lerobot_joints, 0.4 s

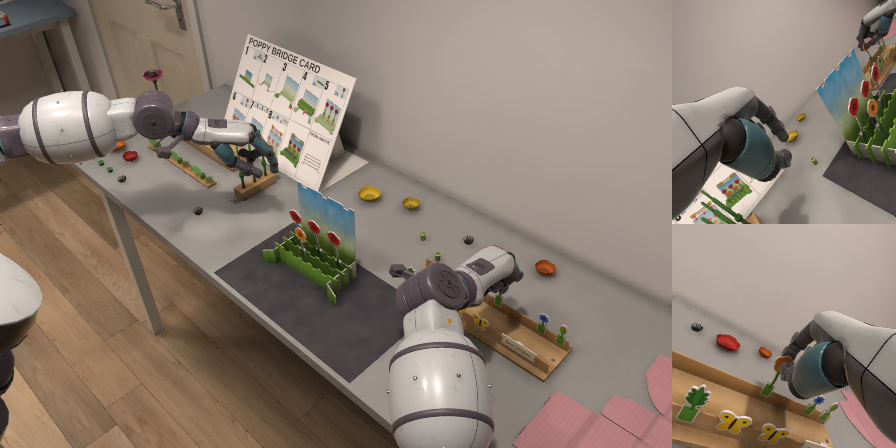R joints 103 30 -67 93 18 -63 60, 965 -33 78, 46 5 -89, 89 8 46, 0, tips 27 76 142, 31 91 156, 9 55 93. L joints 94 92 -57 110 95 -32 -4, 721 492 151, 35 -13 -93, -86 33 -38, 0, tips 24 -60 149, 30 -96 155, 8 -54 93. Torso joints 290. Base. Camera 322 -577 922, 37 67 -64, 85 -52 -4
{"right_j1.pos": 103.0, "right_j2.pos": 29.8, "right_j3.pos": -66.5, "right_j4.pos": 93.3, "right_j5.pos": 18.0, "right_j6.pos": -63.2, "right_j7.pos": 60.0, "right_grip.pos": 0, "right_thumb_x.pos": 27.0, "right_thumb_y.pos": 75.6, "right_thumb_z.pos": 141.6, "right_index_x.pos": 30.5, "right_index_y.pos": 91.4, "right_index_z.pos": 156.0, "right_middle_x.pos": 8.7, "right_middle_y.pos": 54.7, "right_middle_z.pos": 92.7, "left_j1.pos": 93.8, "left_j2.pos": 91.7, "left_j3.pos": -56.6, "left_j4.pos": 110.5, "left_j5.pos": 94.7, "left_j6.pos": -31.9, "left_j7.pos": -4.0, "left_grip.pos": 0, "left_thumb_x.pos": 23.8, "left_thumb_y.pos": -59.7, "left_thumb_z.pos": 148.9, "left_index_x.pos": 29.7, "left_index_y.pos": -96.3, "left_index_z.pos": 155.0, "left_middle_x.pos": 8.4, "left_middle_y.pos": -54.3, "left_middle_z.pos": 92.9, "t1.pos": 289.7, "forward.pos": 0.0, "left.pos": 0.0, "turn_left.pos": 0.0}

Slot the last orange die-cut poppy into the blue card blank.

{"right_j1.pos": 106.0, "right_j2.pos": 30.4, "right_j3.pos": -65.8, "right_j4.pos": 95.9, "right_j5.pos": 21.1, "right_j6.pos": -66.8, "right_j7.pos": 59.0, "right_grip.pos": 0, "right_thumb_x.pos": 27.4, "right_thumb_y.pos": 78.4, "right_thumb_z.pos": 139.6, "right_index_x.pos": 30.3, "right_index_y.pos": 87.2, "right_index_z.pos": 155.6, "right_middle_x.pos": 8.7, "right_middle_y.pos": 54.5, "right_middle_z.pos": 92.1, "left_j1.pos": 93.9, "left_j2.pos": 91.8, "left_j3.pos": -56.5, "left_j4.pos": 110.6, "left_j5.pos": 94.7, "left_j6.pos": -31.9, "left_j7.pos": -4.0, "left_grip.pos": 0, "left_thumb_x.pos": 24.0, "left_thumb_y.pos": -60.2, "left_thumb_z.pos": 148.9, "left_index_x.pos": 29.7, "left_index_y.pos": -96.5, "left_index_z.pos": 155.0, "left_middle_x.pos": 8.4, "left_middle_y.pos": -54.2, "left_middle_z.pos": 92.9, "t1.pos": 289.1, "forward.pos": 0.1, "left.pos": 0.0, "turn_left.pos": 0.0}
